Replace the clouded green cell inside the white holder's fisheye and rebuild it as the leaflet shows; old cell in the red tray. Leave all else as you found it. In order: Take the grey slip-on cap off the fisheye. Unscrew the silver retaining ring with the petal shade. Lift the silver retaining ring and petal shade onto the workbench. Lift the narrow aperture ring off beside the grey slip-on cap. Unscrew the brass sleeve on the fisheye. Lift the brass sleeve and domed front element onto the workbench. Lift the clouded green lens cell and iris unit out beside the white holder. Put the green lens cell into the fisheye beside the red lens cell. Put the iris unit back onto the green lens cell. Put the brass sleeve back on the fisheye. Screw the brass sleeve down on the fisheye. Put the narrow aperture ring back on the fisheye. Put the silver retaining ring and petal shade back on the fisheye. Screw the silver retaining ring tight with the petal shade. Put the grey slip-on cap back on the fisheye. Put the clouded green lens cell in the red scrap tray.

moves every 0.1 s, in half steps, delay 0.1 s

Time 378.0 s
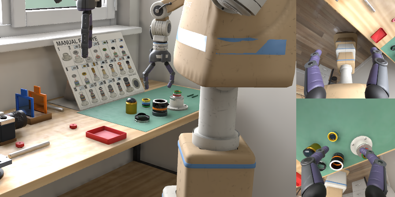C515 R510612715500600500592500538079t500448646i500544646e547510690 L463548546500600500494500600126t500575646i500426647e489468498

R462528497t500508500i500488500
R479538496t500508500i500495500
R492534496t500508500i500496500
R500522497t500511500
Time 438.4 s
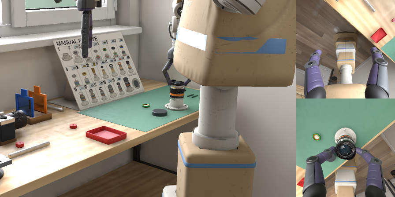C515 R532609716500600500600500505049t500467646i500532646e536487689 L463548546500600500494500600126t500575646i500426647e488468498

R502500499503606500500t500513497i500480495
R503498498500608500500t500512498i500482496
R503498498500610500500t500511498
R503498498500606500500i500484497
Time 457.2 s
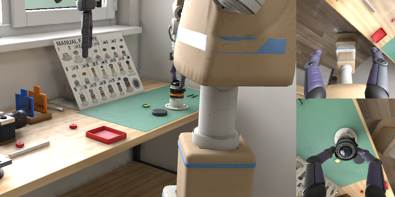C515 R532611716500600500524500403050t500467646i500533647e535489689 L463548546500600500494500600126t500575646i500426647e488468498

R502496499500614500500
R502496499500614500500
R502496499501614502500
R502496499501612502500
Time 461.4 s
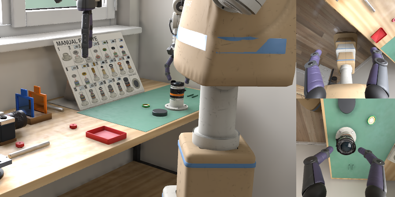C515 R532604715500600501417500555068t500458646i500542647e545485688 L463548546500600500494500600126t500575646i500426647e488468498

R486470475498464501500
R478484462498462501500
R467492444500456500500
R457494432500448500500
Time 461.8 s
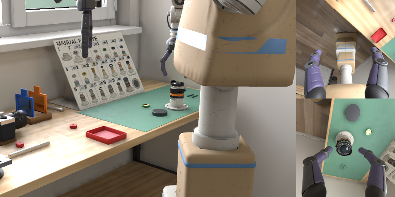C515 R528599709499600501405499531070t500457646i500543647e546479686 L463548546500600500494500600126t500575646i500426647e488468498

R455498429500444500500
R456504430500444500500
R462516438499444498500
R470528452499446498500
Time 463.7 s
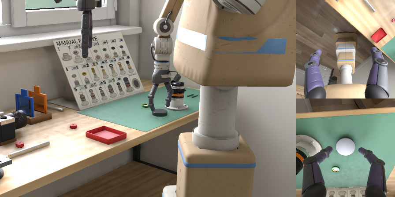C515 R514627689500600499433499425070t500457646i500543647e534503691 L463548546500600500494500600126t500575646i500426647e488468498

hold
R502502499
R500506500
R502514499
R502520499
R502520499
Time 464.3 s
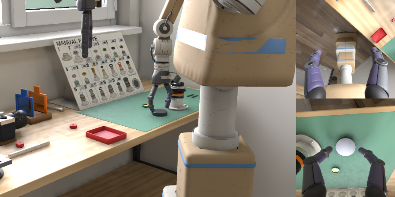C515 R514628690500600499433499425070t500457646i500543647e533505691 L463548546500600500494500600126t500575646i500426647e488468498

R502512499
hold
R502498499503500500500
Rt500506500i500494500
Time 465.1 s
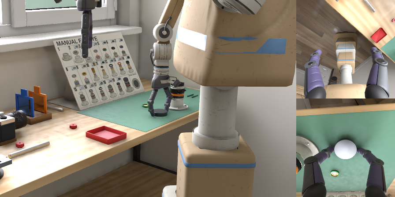C515 R514632690500600500433500425059t500461646i500537647e533508691 L463548546500600500494500600126t500575646i500426647e488468498

Rt500507499i500489498
Rt500515497i500475494
Rt500523494i500466489
hold
Rt500524494i500466489
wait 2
R503488498
R503476498
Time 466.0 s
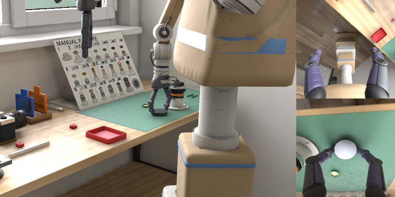C515 R514632690500600500433500425053t500464646i500534646e533508691 L463548546500600500494500600126t500575646i500426647e488468498

R502456499
R502436499
R502416499
R503402500
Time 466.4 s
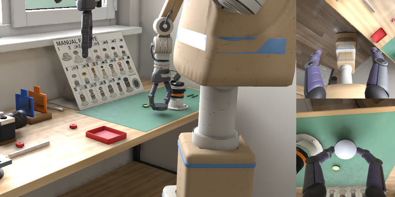C515 R514624690500600501433500425053t500464646i500534646e534501691 L463548546500600500494500600126t500575646i500426647e488468498

R508406507
R514420515
R522438528
R530456542
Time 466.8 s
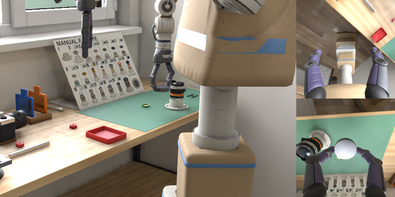C515 R515606691499600501433500425053t500464646i500534646e537483688 L463548546500600500494500600126t500575646i500426647e488468498

R544472560
R552484571
R553492572
R549496566
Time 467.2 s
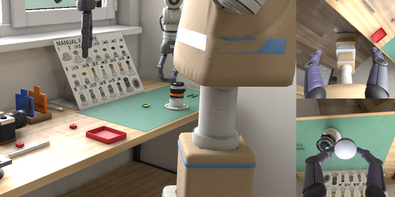C515 R523600703500600500433500425053t500464646i500534646e540477686 L463548546500600500494500600126t500575646i500426647e488468498

R538500552
R526506533
R515512516
R508514507
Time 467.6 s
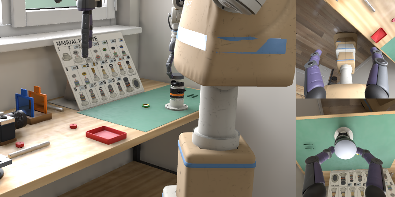C515 R531600714500600500434500425053t500465646i500534646e541480687 L463548546500600500494500600126t500575646i500426647e488468498

R503508500
hold
hold
R502498496t500527492i500462486
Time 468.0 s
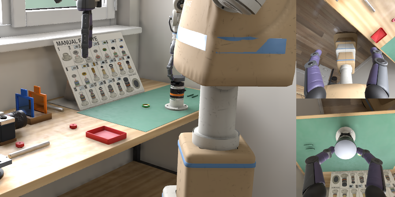C515 R531603716500600500434500425053t500465646i500534646e541482687 L463548546500600500494500600126t500575646i500426647e488468498

R502500496t500529491i500459484
R502504496i500458484
R503506498
R502508499
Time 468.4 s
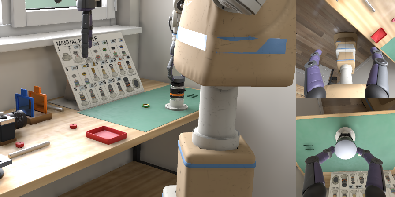C515 R531604715500600500433500425053t500465646i500534646e541482688 L463548546500600500494500600126t500575646i500426647e488468498

R502508499
R502506499
R503506498
R503506498
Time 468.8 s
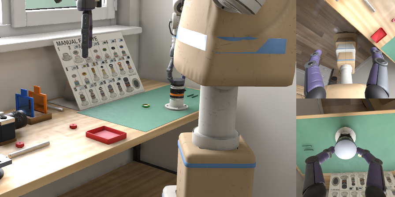C515 R531606715500600500433500425053t500465646i500534646e540484688 L463548546500600500494500600126t500575646i500426647e488468498

hold
hold
hold
R500500497
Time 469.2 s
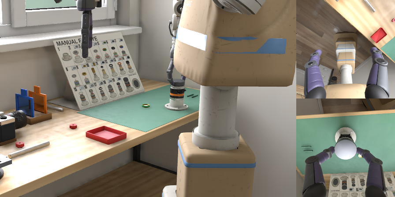C515 R531607715500600500433500425053t500465646i500534646e540485688 L463548546500600500494500600126t500575646i500426647e488468498

R500502497499498498500
R502504499
R503508498
R503510498
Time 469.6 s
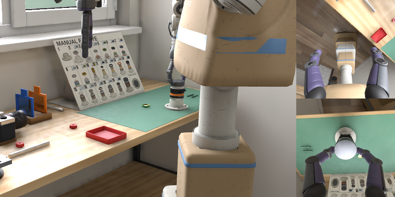C515 R531607715500600500434500425053t500465646i500534646e540486689 L463548546500600500494500600126t500575646i500426647e488468498

R503512498
hold
hold
R502502496
R502498496
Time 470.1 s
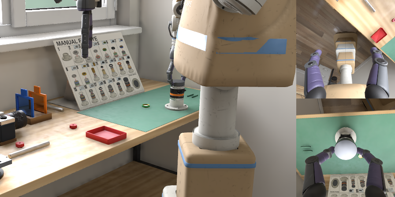C515 R531608716500600500434500425053t500465645i500534646e539487689 L463548546500600500494500600126t500575646i500426647e488468498

R502496496
R502494496
R502494496
hold
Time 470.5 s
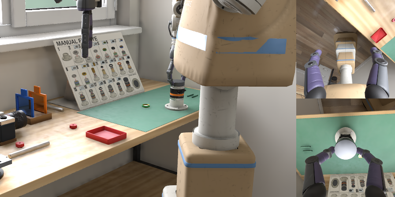C515 R531607716500600500434500425053t500465645i500534646e540486689 L463548546500600500494500600126t500575646i500426647e488468498

hold
R502494496
R502492496
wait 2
R503494498t500515497i500478495
Rt500501500i500499500
R503488498t500498500i500502500
R503480498t500496500i500504500
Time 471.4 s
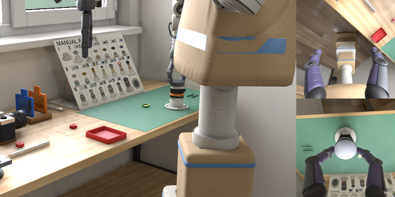C515 R531607715500600500434500425054t500464646i500535647e540486689 L463548546500600500494500600126t500575646i500426647e488468497

R502476499t500494500i500507500
R502480499t500494500i500507500
R502486499t500497500i500504500
hold
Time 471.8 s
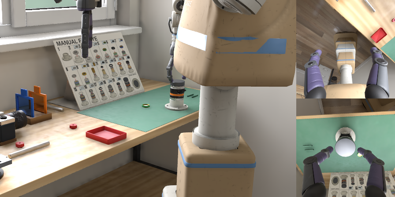C515 R531604715500600500434500425067t500457646i500541647e540483688 L463548546500600500494500600126t500575646i500426647e488468498

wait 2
Rt500499501i500502501
Rt500491503i500509502
Rt500482503i500520502
Rt500477500i500526499
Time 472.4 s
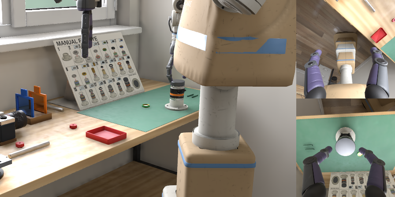C515 R531603715500600500434500425076t500454647i500546648e540482688 L463548546500600500494500600126t500575646i500426647e488468498

Rt500481498i500522498
Rt500487497
hold
Rt500497499
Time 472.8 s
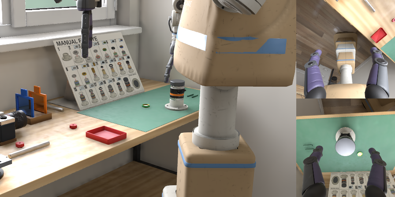C515 R531603715500600500434500425126t500428647i500573647e540482688 L463548546500600500494500600126t500575646i500426647e488468498

hold
R502492499t500512501i500488500
R502484499t500513500
R498478497501498502500t500511499i500490499
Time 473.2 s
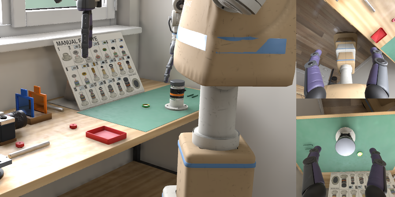C515 R531603715500600500434500425126t500429647i500571647e540482688 L463548546500600500494500600126t500575646i500426647e488468498

R488474497501494502500t500507499i500491499
R475478497500488500500t500505500i500490500
R458486497500480500500t500505500i500489500
R439494497500470500500t500506500i500488500
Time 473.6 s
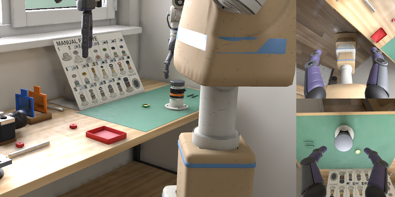C515 R528599715500600500438500422097t500442646i500556647e540479686 L463548546500600500494500600126t500575646i500426647e488468498

R424496496500462500500t500507500i500489497
R418500495500458500500t500508500i500488491
R422504494500458500500t500508500i500487485
R434514496500460500500t500507497i500489487
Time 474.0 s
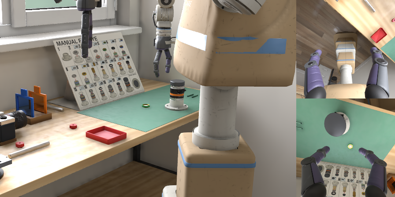C515 R513599715500600500459500409074t500450646i500541643e535482687 L463548546500600500494500600126t500575646i500426647e488468498

R449528496501460502500t500508493i500497493
R465546497501458502500t500508490i500497497
R480560497501458502500t500512487i500498499
R490572497500458500500t500513496i500491497
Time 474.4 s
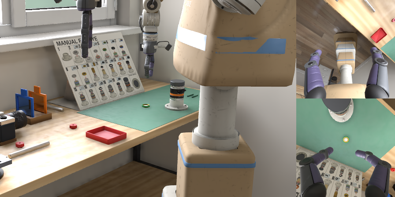C515 R501605715500600500488500401053t500461639i500531631e530491689 L463548546500600500494500600126t500575646i500426647e488468498

R497580500501458502500t500498502i500499500
R503578498501462502500t500497499
R505564496503468500500t500499495
R504548495502476499500t500503495
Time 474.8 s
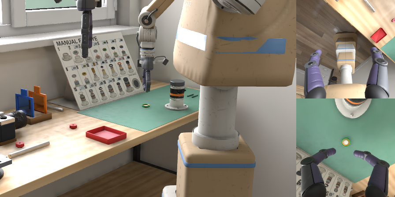C515 R500621715500600499517499401045t500466635i500528630e530510690 L463548546500600500494500600126t500575646i500426647e488468498

R502528496503484500500t500502499i500496499
R502514496501490502500t500508498i500485494
Rt500501499i500501500
hold
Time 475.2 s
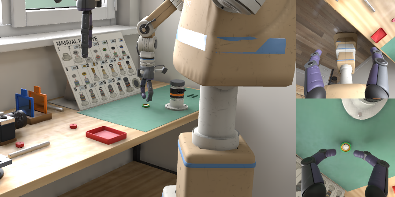C515 R500629715500600499530499405036t500471631i500524629e531520689 L463548546500600500494500600126t500575646i500426647e488468498

hold
hold
hold
R506494498
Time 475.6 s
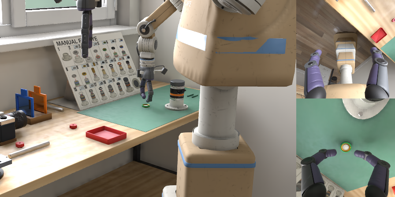C515 R500629715500600499530500405042t500470630i500529630e531520689 L463548546500600500494500600126t500575646i500426647e488468498

hold
hold
hold
R505500496
R504506495
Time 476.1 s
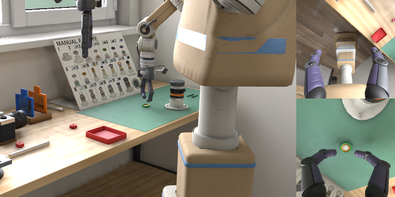C515 R500629715500600500530500405042t500470630i500529630e531520689 L463548546500600500494500600126t500575646i500426647e488468498

R504516495
R502522496
R503518498
R503510498
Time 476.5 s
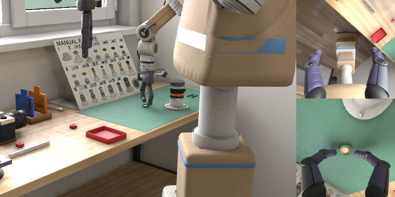C515 R500634714500600499530499405042t500470630i500529630e530524688 L463548546500600500494500600126t500575646i500426647e488468498

R502504496
R502498496
hold
Rt500507500i500494500
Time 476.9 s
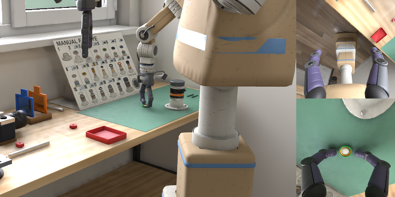C515 R500635714500600499530500405042t500470630i500529630e530526687 L463548546500600500494500600126t500575646i500426647e488468498

Rt500502500i500499500
Rt500503499i500496499
Rt500503500i500495500
Ri500496500
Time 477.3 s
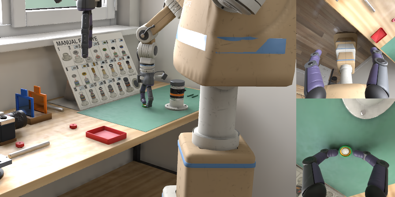C515 R500635714500600499530500405035t500474629i500526630e530526687 L463548546500600500494500600126t500575646i500426647e488468498

Rt500503501i500496501
Rt500503500i500496500
Rt500498500i500500501
Rt500500499i500497499
Rt500501499i500495498
